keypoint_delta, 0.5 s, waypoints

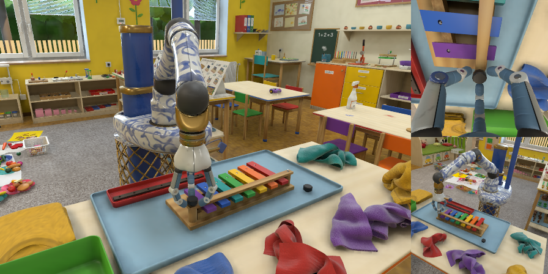R -29 383 611, -1 100 0, 13 0 -99, 34, tips 0 -25 147, 21 12 146, -22 13 146. Base. Camera 466, 0 34 94, 100 -1 0

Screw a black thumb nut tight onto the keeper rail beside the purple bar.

R499501501460499460540499538t500500500i499500500m501501500 B500500500
